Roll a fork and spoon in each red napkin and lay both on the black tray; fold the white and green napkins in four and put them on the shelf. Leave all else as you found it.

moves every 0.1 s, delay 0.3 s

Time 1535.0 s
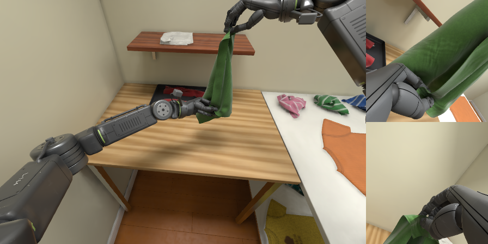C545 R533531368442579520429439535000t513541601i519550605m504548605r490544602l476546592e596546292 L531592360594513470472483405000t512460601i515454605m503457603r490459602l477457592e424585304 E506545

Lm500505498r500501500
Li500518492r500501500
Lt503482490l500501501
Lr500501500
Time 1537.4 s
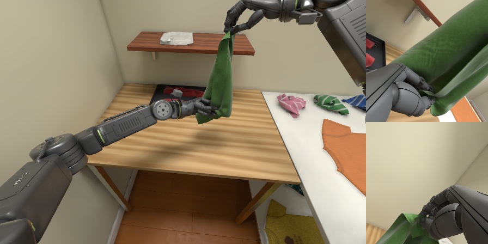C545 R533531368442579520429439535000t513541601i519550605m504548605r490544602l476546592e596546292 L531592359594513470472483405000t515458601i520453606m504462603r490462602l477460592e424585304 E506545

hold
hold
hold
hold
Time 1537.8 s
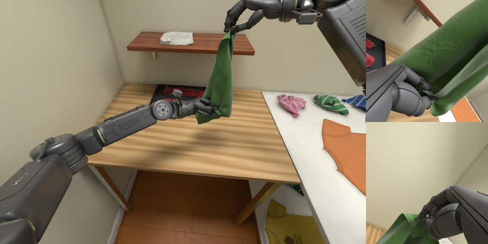C545 R533531368442579520429439535000t513541601i519550605m504548605r490544602l476546592e596546292 L531592359594513470472483405000t515458601i520453606m504462603r490462602l477460592e424585304 E506545

hold
hold
hold
R501501499500503500500 L494498501502500502500
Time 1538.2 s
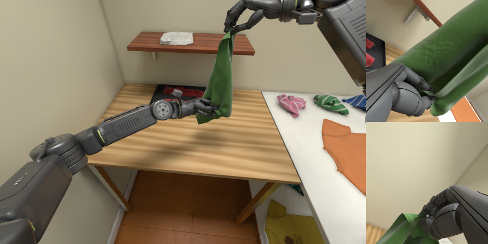C545 R533531368442579520429439535000t513541601i519550605m504548605r490544602l476546592e596546292 L531592359594513470472483405000t515458601i520453606m504462603r490462602l477460592e424585304 E506545

R502503499500506499500 L488497502504499504500
R503505500499509499500 L481495504506499506500
R503506500499511499500 L477494505507498507500
R504508500499513499500 L473492507508498508500
R505508500499514498500 L471492508509498509500
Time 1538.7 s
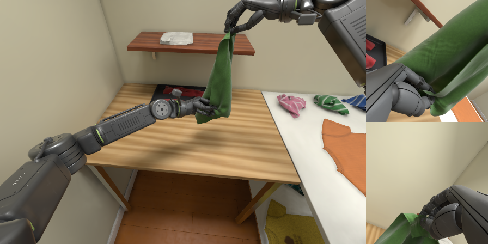C545 R534531369443579522430439538000t513541601i519550605m504548605r490544602l476546592e598547290 L528592360594517471473485405000t515458601i520453606m504462603r490462602l477460592e421583304 E506545

R506509501498515498500 L469492508510498510500e481482497
R506509501498516498500 L469492509511497511500
R506510501498516499500 L469491509511497512500
R506511501498516499500 L471490509510497512500
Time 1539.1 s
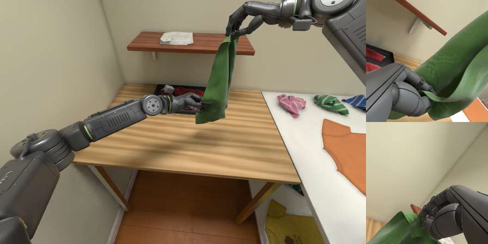C545 R536534370449580530436441549000t513541601i519550605m504548605r490544602l476546592e603546287 L519590363593529475477492403000t515458601i520453606m504462603r490462602l477460592e414578303 E506545

R505511501497516499500e507490492 L473489508510497512500
R505511502497515499500e506488492 L476489508510497512500
R505512502497515499500 L479488508510497513500i496520491m500503498
R505514502497515500500 L481486509511497513500
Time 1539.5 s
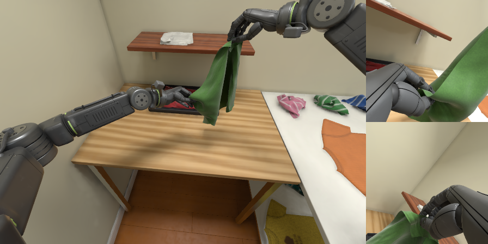C545 R538538371456582537446443562000t513541601i519550605m504548604r490544602l476546592e607544283 L508588367588544483481501402000t515458601i520453606m504462603r490462602l477460592e408571302 E506545

R506516503496515500500 L483483509511496514500
R506518503495515501500 L484481510512495515500
R506520504494515502500 L485478510512495517500
R506521504494516502500 L485476511513494517500
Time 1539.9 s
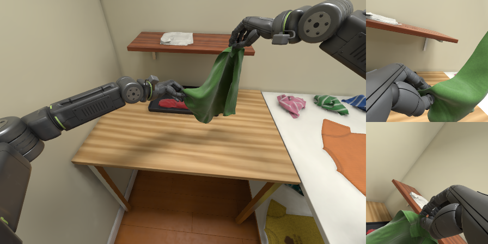C545 R540543372463584540456446572000t513541601i519550605m504548604r490544602l476546592e609542281 L501585371582557491483509402000t515457601i519453607m503462602r490462602l477460592e406567301 E506545

R506522504494516503500 L485474511513494517500
R506521504495515503500 L486474511512493517500
R506521504495514504500 L487474511512493516500
R505520504495513504500 L489475510511493515500
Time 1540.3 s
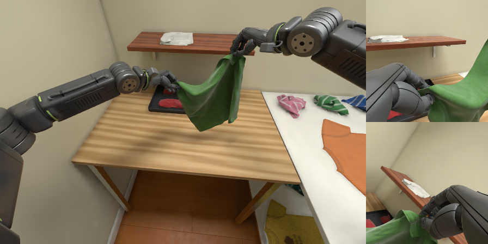C545 R542550374469586541472451582000t513542601i519550605m504548604r490544602l476546592e609542280 L496578375569572505486521403000t515457601i519453607m503463602r490462602l477460592e405560301 E506545

R505519503496513504500 L490478509510493514500e507483505
R504517503497511503500e496505505 L491480508509494513500
R504514502497509503500e497502503 L493484506508495510500
R503511501498507502500e497501503 L494486504506495508500
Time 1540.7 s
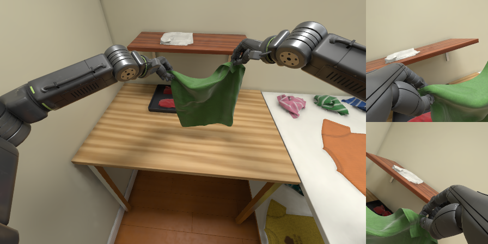C545 R545558376472587540491456589000t513542601i519550605m504548604r490544602l476546592e609545282 L490569380551583523489533406000t515457601i519453607m503463602r490462602l477460592e406553302 E506545

R502506500499505501500e497502503 L496492502
R500502499e498501502
Re498503503
hold
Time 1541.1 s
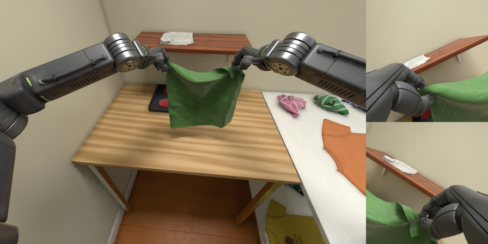C545 R546562377474588540501459591000t514542601i519550605m504548604r490544602l476546592e608545282 L487564383540585533490540409000t515457601i519453607m503463602r490462602l477460592e407550303 E506545

hold
hold
hold
hold
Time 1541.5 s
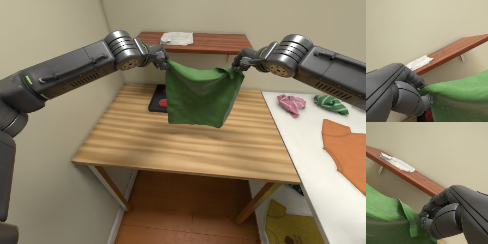C545 R546564377474588541503459591000t514542601i519550605m504548604r490544602l476546592e608546282 L487563384538586534491540409000t515457601i519453607m503463602r490462602l477460592e407549303 E506545

hold
R499499499
hold
hold
